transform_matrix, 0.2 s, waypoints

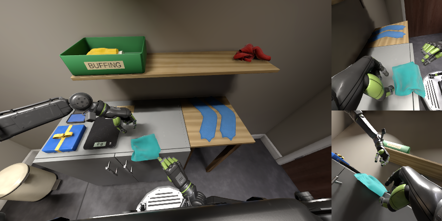R 275 3 801, 72 55 -42, 34 25 91, 19, tips 15 23 124, 15 71 125, 7 43 75, -10 40 66, -21 40 59. L 404 146 923, -25 -17 -95, -47 88 -3, 16, tips 14 -25 124, 15 -69 125, 6 -43 74, -10 -40 66, -22 -39 59. Base. Camera 99 -6 1379, 67 -5 -74, -8 -100 0
right matrix: -0.600 0.338 0.725 0.275 0.800 0.245 0.548 0.003 0.008 0.909 -0.418 0.801; gripper: 0.019; thumb: 0.015 0.023 0.124; index: 0.015 0.071 0.125; middle: 0.007 0.043 0.075; ring: -0.010 0.040 0.066; little: -0.021 0.040 0.059
left matrix: -0.845 -0.473 -0.250 0.404 -0.443 0.880 -0.170 0.146 0.300 -0.033 -0.953 0.923; gripper: 0.016; thumb: 0.014 -0.025 0.124; index: 0.015 -0.069 0.125; middle: 0.006 -0.043 0.074; ring: -0.010 -0.040 0.066; little: -0.022 -0.039 0.059
base: 0.000 0.000 0.000

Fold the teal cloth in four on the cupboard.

right matrix: -0.500 0.286 0.817 0.281 0.866 0.155 0.475 0.010 0.010 0.946 -0.325 0.796; gripper: 0.025; thumb: 0.015 0.020 0.124; index: 0.015 0.074 0.125; ring: -0.010 0.041 0.066; little: -0.021 0.039 0.059
left matrix: -0.847 -0.470 -0.249 0.404 -0.439 0.882 -0.171 0.146 0.301 -0.035 -0.953 0.923; thumb: 0.015 -0.025 0.124; index: 0.015 -0.068 0.125; little: -0.021 -0.039 0.059
